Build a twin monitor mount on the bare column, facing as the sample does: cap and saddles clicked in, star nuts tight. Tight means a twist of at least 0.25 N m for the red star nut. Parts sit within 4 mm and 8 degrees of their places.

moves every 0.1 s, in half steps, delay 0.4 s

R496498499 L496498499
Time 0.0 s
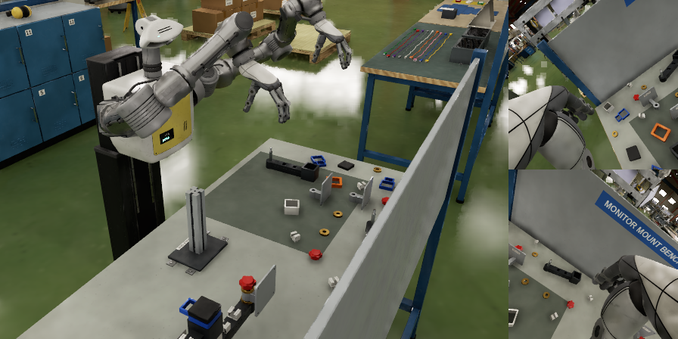C530 R511634568500600500586500449104t509490633i525612635m507613635r489613631e435613519 L570632680500600500414500551104t509510633i525388635m506387635r489387631e525638757

hold
R497500505507500497500
R495504513515502495500e493506494
R491506522526506494500e484504490
R488504532536508494500e479508485
R485502540547510492500e473512482
R480498549559516493500e466514478
R477490556572522498500e458516476
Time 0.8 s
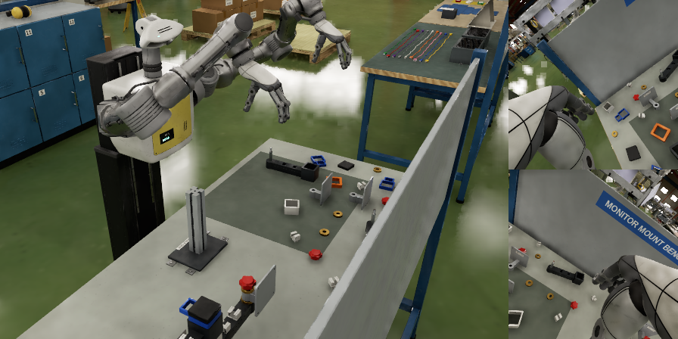C530 R511634569501600505586502449104t509490633i525612635m507613635r489613631e434614519 L570632680500600500414500551104t509510633i525388635m506387635r489387631e525638757

R472476559585526503500e453518475
R470460557595532508500e447520473
R470442550606540514500e440520474
R471426536615546525500e434522474
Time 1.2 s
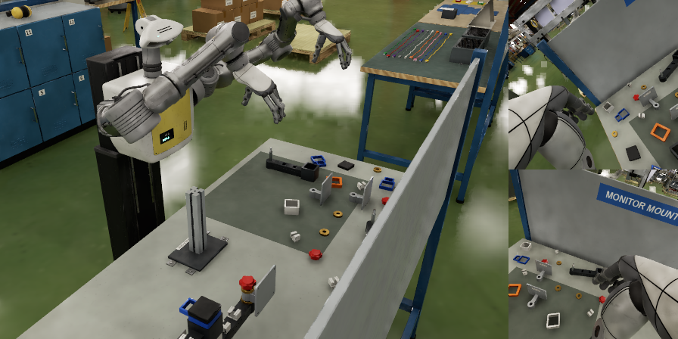C530 R508634582509589544580520444104t509490633i525612635m507613635r489613631e426616514 L570632680500600500414500551104t509510633i525388635m506387635r489387631e525638757

R478412513623550535500e433522478
R489402487632554543500e427524479
R498402454638556551500e424522484
R508412422645558558500e421520488
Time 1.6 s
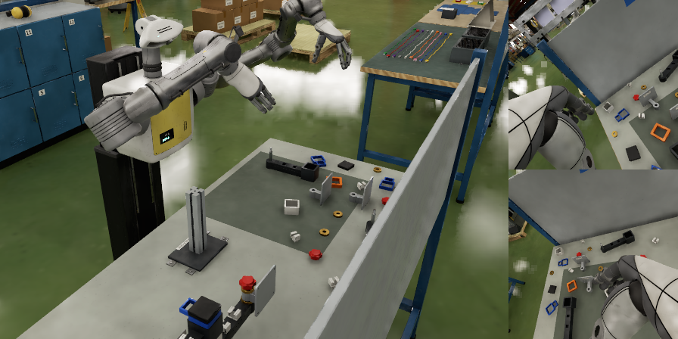C530 R503622596523539589562565456104t509490633i525612635m507613635r489613631e413619508 L570632680500600500414500551104t509510633i525388635m506387635r489387631e525638757

R515430391648556561500e422520492
R518454362650556561500
R516486342650556560500
R508518332649558555500
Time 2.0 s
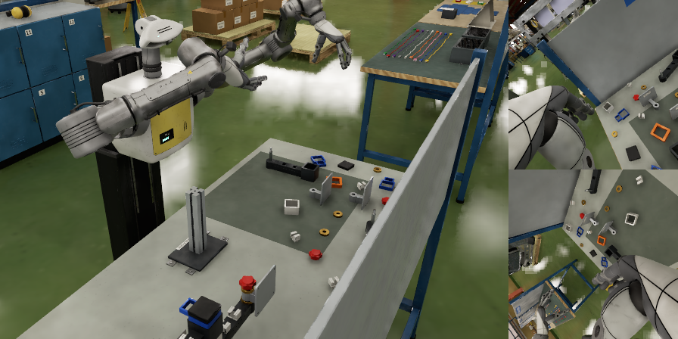C530 R503599590560466572525594522104t509490633i525612635m507613635r489613631e396622505 L570632680500600500414500551104t509510633i525388635m506387635r489387631e526638757

R497550329646558550500
R480574337640560543500
R465594348631562537500
R451606365622562530500
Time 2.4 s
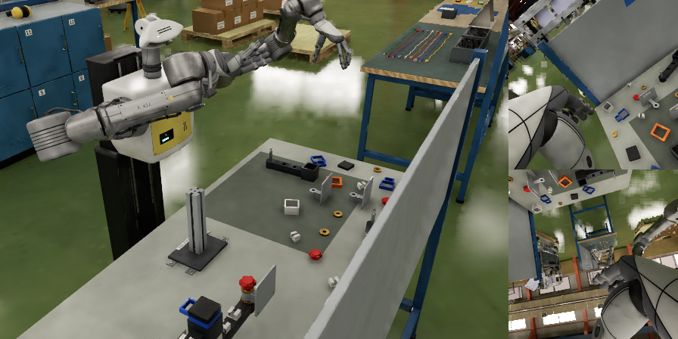C530 R509592556594468491519531593104t509490633i525612635m506613635r489613631e379624506 L570632680500600500414500551104t509510633i525388635m506387635r489387631e526638757

R440610386610564523500
R431608406596562520500
R429602426582558517500
R431590445569554514500
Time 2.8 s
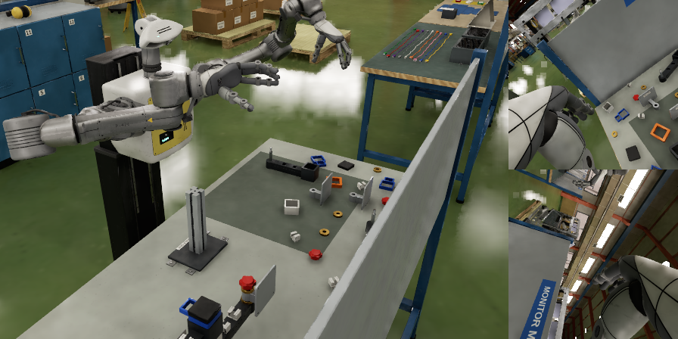C530 R505608524583525450555459573104t509490633i525612635m506613635r489613631e367626508 L570632680500600500414500551104t509510633i525388635m506387635r489387631e526638757

R438574459555546513500
R449560472541538509500
R461542483529528507500
R475524492515516506500
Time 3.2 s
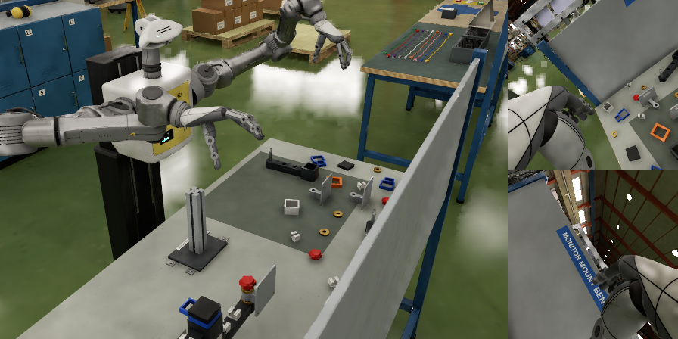C530 R491634502553573457581441500104t509490633i525612635m506613635r489613631e356625512 L570632680500600500414500551104t509510633i525388635m506387635r489387631e526638757

R488508497505508503500
hold
R498498501
hold
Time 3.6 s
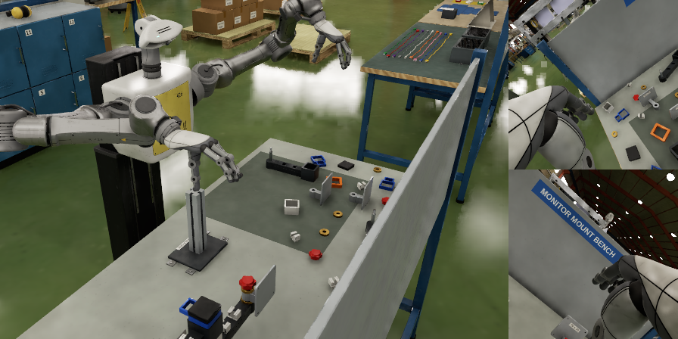C530 R478649496537589472578454457104t509490633i525612635m506613635r489613631e350624515 L570632680500600500414500551104t509510633i525388635m506387635r489387631e526638757

hold
hold
hold
R498498501
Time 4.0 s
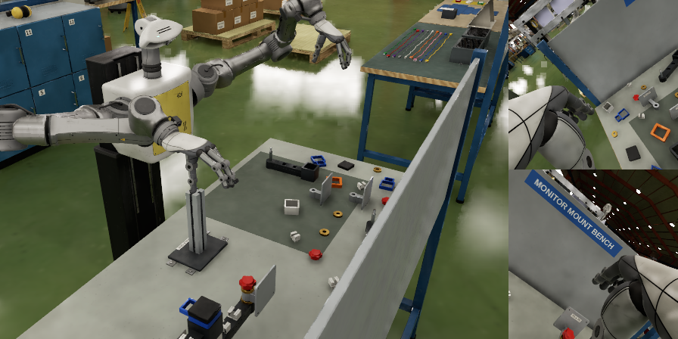C530 R478650496535589472577455455104t509490633i525612635m506613635r489613631e350624515 L570632680500600500414500551104t509510633i525388635m506387635r489387631e526638757

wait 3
R498498501 Li498500500m499513500r500505501
Li495500500m498542489r499529498
Li493500500m499560463r499563474
Li494500500m501547448r500561447
R498498501 Lm502521459r506534449
Lm501504481r502507469
Lr500501491
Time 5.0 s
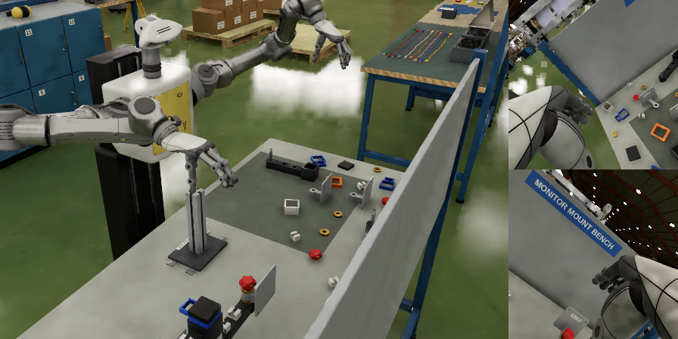C530 R477650496535589472577455455104t509490633i525612635m506613635r489613631e350624515 L570632680500600500414500551097t509510633i523388635m505406634r488397632e526638757

Lr500499495
R498498501
Lt500497501i499504501
L506486493498498501500t501494501i500509501e509494488
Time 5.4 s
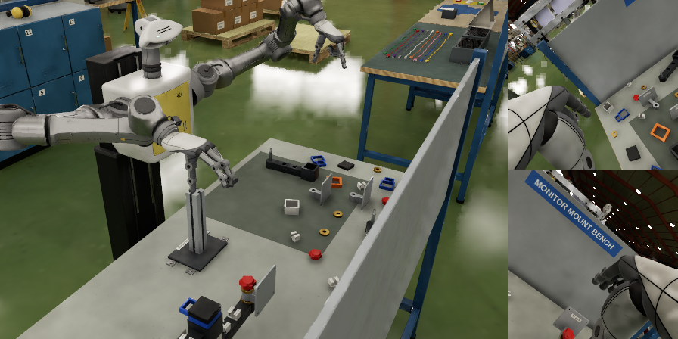C530 R477649496536589472577455455104t509490633i525612635m506613635r489613631e350624515 L570632680500600500414500551073t509510633i517388634m507453581r490457575e526638757

L515470479495494503500t502491501i500511501e517480473
L531486456491490504500t502490500i500511500e528490459
L546522433484486507500t502491500i500505500
L553554424482482508500t502491500i500505500
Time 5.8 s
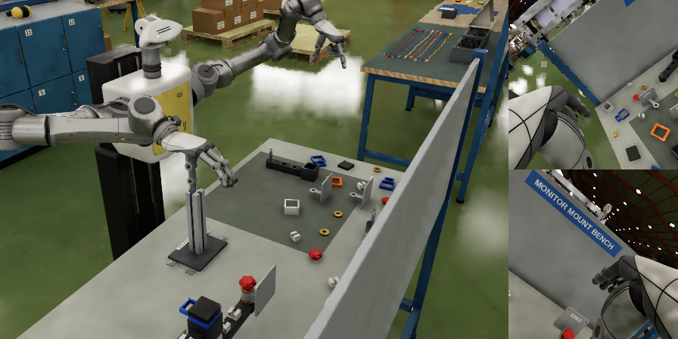C530 R477649496535589472577455455104t509490633i525612635m506613635r489613631e350624515 L570632680500600500414500551072t509510633i516389634m506453581r490456572e526638757

L550572427482482508500t501497500i500504500
L542580436480482506500t501497500
L537586439480482506500t500492500i500510500m500500499r500500499
L532592442483484504500t500501500i500501500
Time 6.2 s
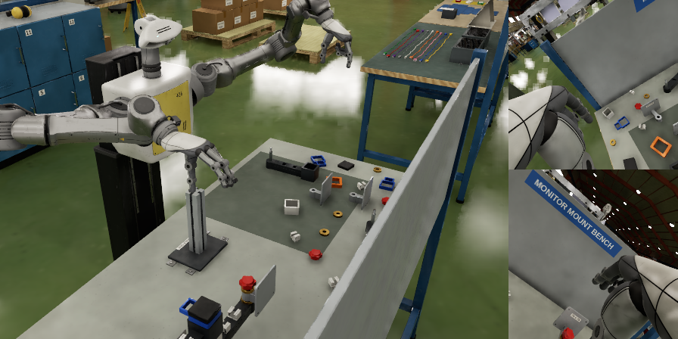C530 R477649496535589472577455455104t509490633i525612635m506613635r489613631e350624515 L578632668495599491410499543052t511496634i516402635m506453581r490456572e533640746

Re505502495 L529598445483484504500t500501500i500498500e514580475
L522604450483486504500e509584478
L517608455483486504500m500500501
L509608463483486502500r500500501
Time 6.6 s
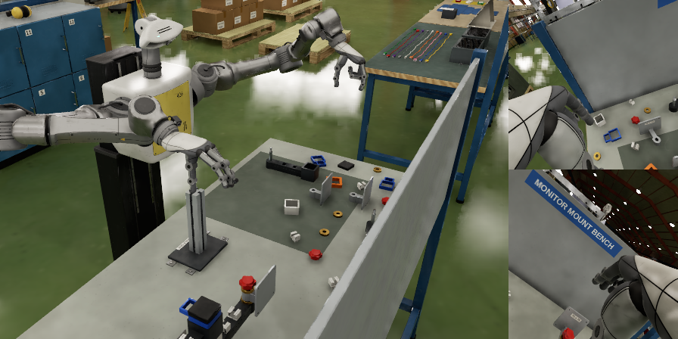C530 R477649496535589472577455455104t509490633i525612635m506613635r489613631e350624515 L587647655492597479405499532044t512491634i516408635m506453580r490456572e537648742

L501612467484486500500
L493614476485488501500
L485614484487488501500
L475614494489490502500
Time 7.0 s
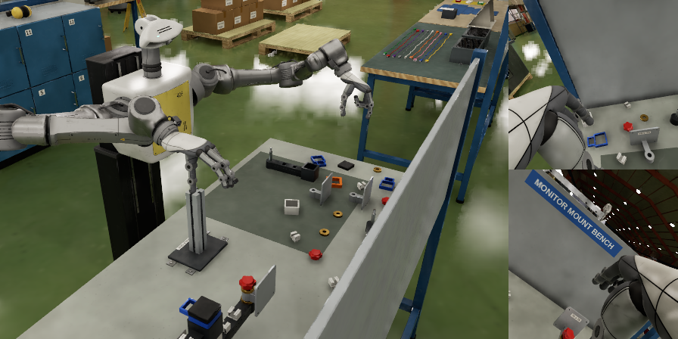C530 R477650496535589472578455455104t509490633i525612635m506613635r489613631e350624515 L593673641491593464402498520046t512492634i516406635m506453580r490456571e538669737

L464612504492492500500
L456600512494496501500
L453588518496498501500
L458570521498498500500
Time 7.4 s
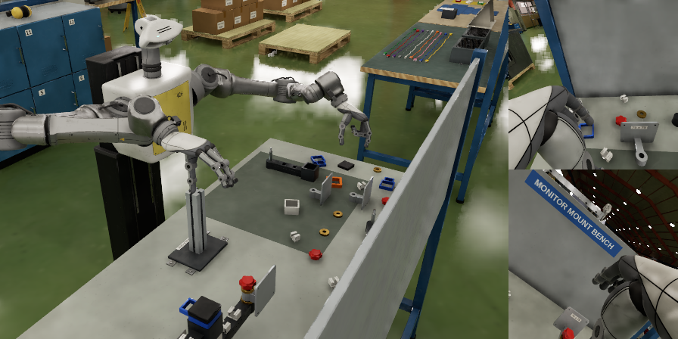C530 R477649496536589472578455455104t509490633i525612635m506613635r489613631e350624515 L591698636494589454401499511046t512492634i516406635m506453581r490456572e533688739

L465552519e470526524
L479530512
L492510506
hold
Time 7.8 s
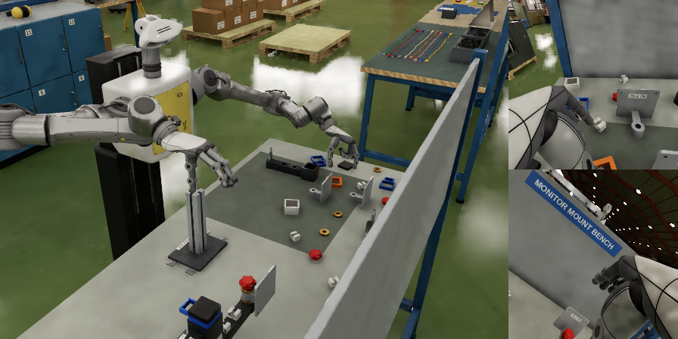C530 R477649496536589472577455455104t509490633i525612635m506613635r489613631e350624515 L582719638495587450400499508046t512492634i516406635m506453581r490456572e523701745

hold
hold
hold
hold
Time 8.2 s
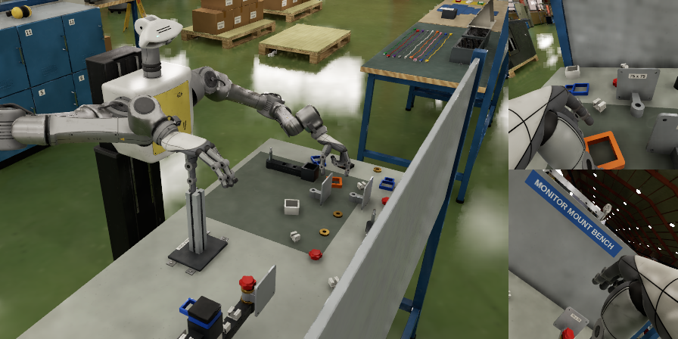C530 R477649496536589472577455455104t509490633i525612635m506613635r489613631e350624515 L579724640496587450400499508046t512492634i516406635m506453581r490456572e521702748

hold
L497498503
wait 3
L500510500
L502524500498498501500
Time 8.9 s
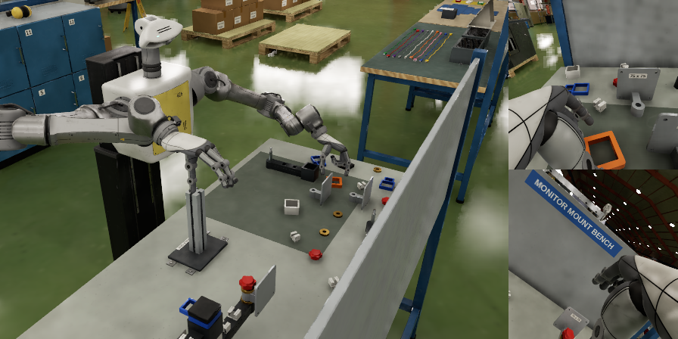C530 R477649496536589472577455455104t509490633i525612635m506613635r489613631e350624515 L578724641496587451400499508046t512492634i516406635m506453581r490456572e521702748

L502526500
L500522502500500500500
L498516501
L498510501
hold
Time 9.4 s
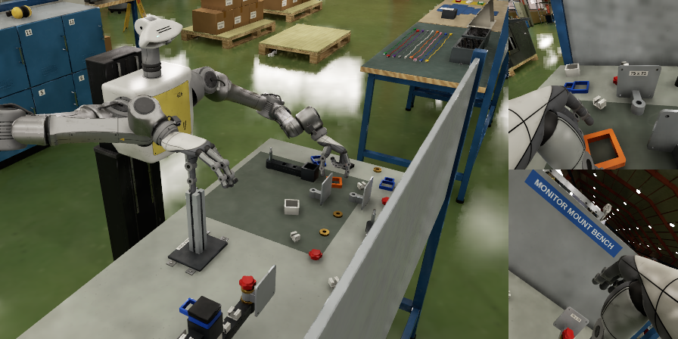C530 R477649496536589472577455455104t509490633i525612635m506613635r489613631e350624515 L579728641495586450400498507046t512492634i516406635m506453581r490456572e519704748

hold
hold
Lt500499500i500504500
Lt501498500i500505500
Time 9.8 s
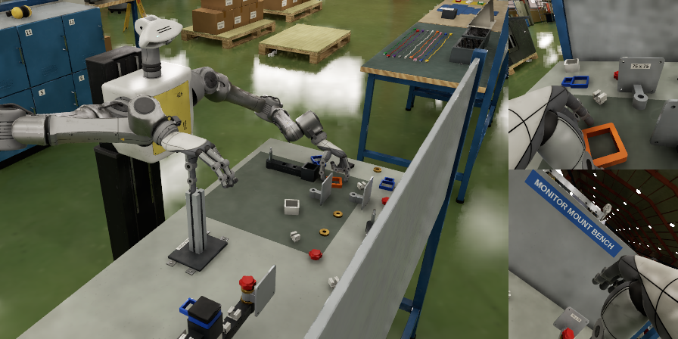C530 R477649496536589472577455455104t509490633i525612635m506613635r489613631e350624515 L579731641495587450400498507046t512492634i516406635m506453581r490456572e518706747

Li500505500
Lt501498500i500505500
Lt501498500i500505500
Li500505500
Lt501498500i500505500
Li500505500
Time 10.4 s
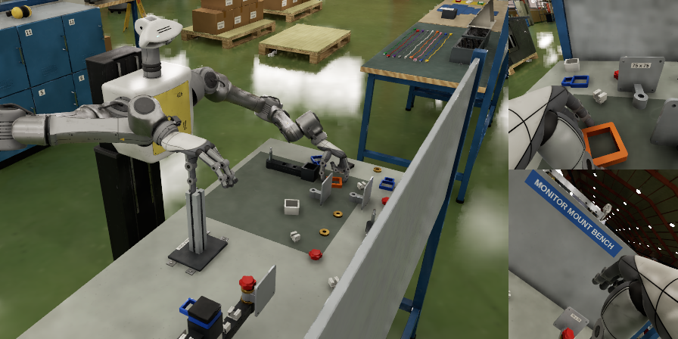C530 R477649496536589472577455455104t509490633i525612635m506613635r489613631e350624515 L579731641495587450400498507042t512490634i516412635m506453581r490456572e518706747

Lt500499500i500503500
Lt500490499i501510498m500500497r500500497
Lt501481498i502518496
Lt501479498i502520496m500500496r500500497
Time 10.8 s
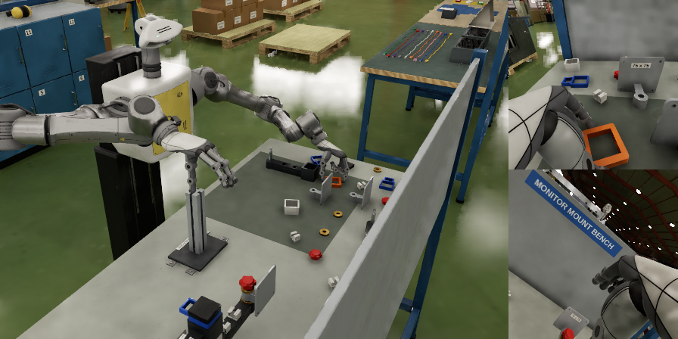C530 R477649496536589472577455455104t509490633i525612635m506613635r489613631e350624515 L579731641495587450400498507038t512489634i516417636m506453581r490456572e518706747

Lt501477497i502521496m500500497r500500497
Lt501477497m500500497r500500497
Lt501477497m500500497r500500497
Lt501478497m500500497r500500497
Lt501478497m500500497r500499497
L498484500t501478497m500500497r500499497
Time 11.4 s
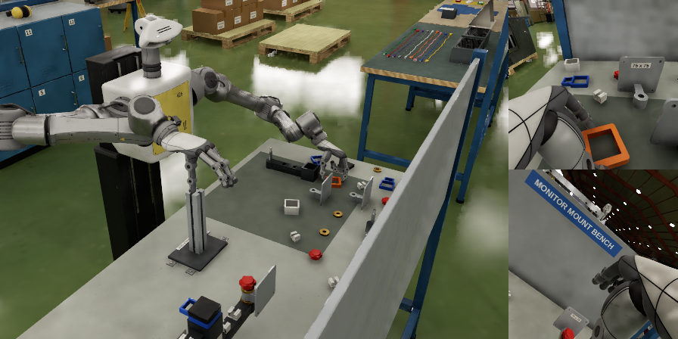C530 R477649496536589472577455455104t509490633i525612635m506613635r489613631e350624515 L579731641495587450400498507035t512488634i517419635m507453576r490456568e518706747

L497456497t501478497m500500497r500499497
L489424493500504500500t501478497m500500497
L479398483500510500500t501478497m500499498r499499498
L467388472500516500500t501478497m500499498r499498499e542436489
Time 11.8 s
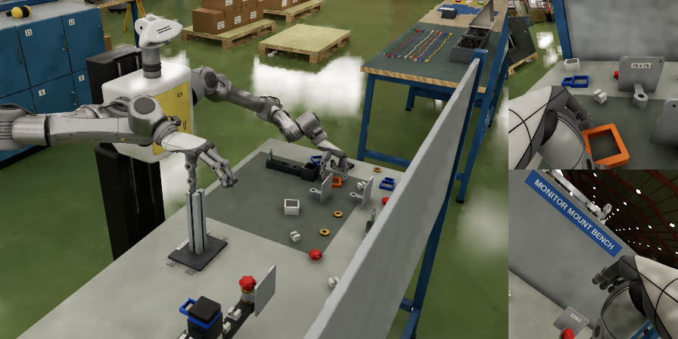C530 R477649496536589472577455455104t509490633i525612635m506613635r489613631e350624515 L579731641495587450400498507035t512487634i517419635m507453572r490456564e518706747

L458392461500522500500t501478497i502522495
L447402453500528500500t501478497
L441414445500532500500t501478497
L436424438500534502500t501478497
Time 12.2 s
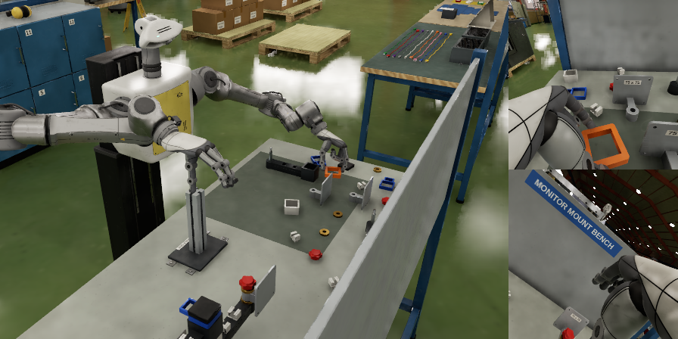C530 R477649496535589472577455455104t509490633i525612635m506613635r489613631e350624515 L577716639494586450401499510035t512487634i517419635m507452569r489455561e523699747

L431434435500536502500t501478497
L428442432498536500500t501478497
L426450429498538500500t501478497
L422456429500540502500t501478497
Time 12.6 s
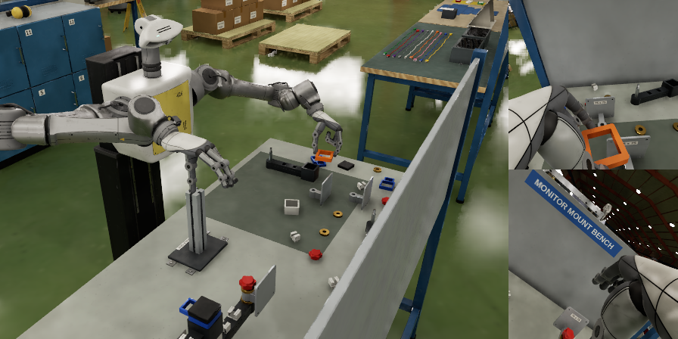C530 R477649496535589472577455455104t509490633i525612635m506613635r489613631e350624515 L566695628485587453404499529036t512487634i516419635m507452568r489453560e532687741

L422460429500540502500t501478497
L423464427498538501500t501478497
L421470424498538501500t501478497
L419474424498540500500t501478497
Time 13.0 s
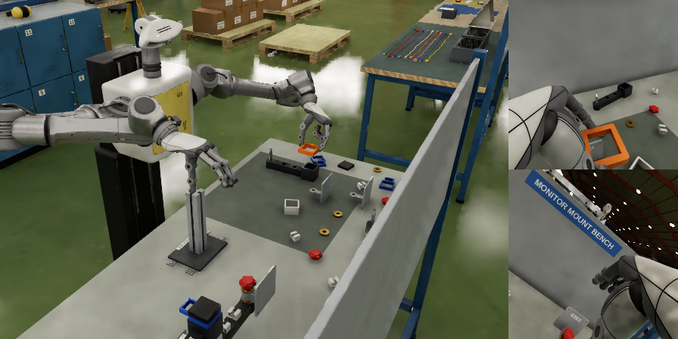C530 R477649496535589472577455455104t509490633i525612635m506613635r489613631e350624515 L548682611471587460418499557036t512487634i516419635m507452568r489453560e541680724

L419476424500540500500t501478497
L419480424500540502500t501478497
L419482424498540501500t501478497
L419486424498540501500t501478497
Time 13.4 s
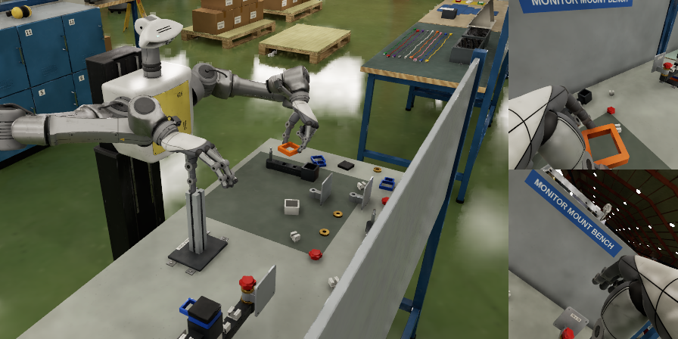C530 R477649496535589472577455455104t509490633i525612635m506613635r489613631e350624515 L532675597461587469435498576036t512487634i516419635m507452568r489453560e545677710

L419488424498540500500t501478497
L419492424498540500500t501478497
L417494423498540501500t501478497
L417496423498540501500t501478497
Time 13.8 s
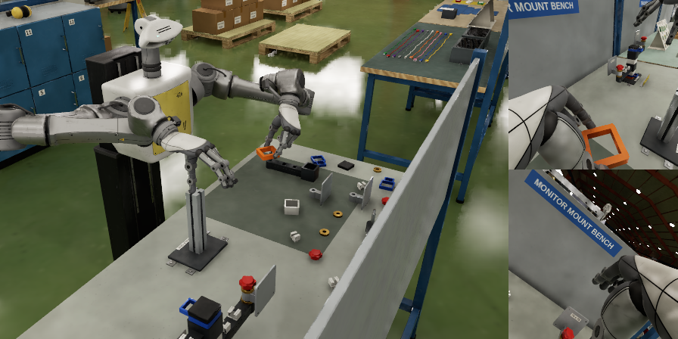C530 R477650495535589472577455455104t509490633i525612635m506613635r489613631e350624515 L512671579453587484465498594036t512487634i516419635m507452568r489453560e546672683

L417498423498538501500t501478497
L417502423498538500500t501478497
L417504423498538500500t500478497
L419508426498538501500t500478497
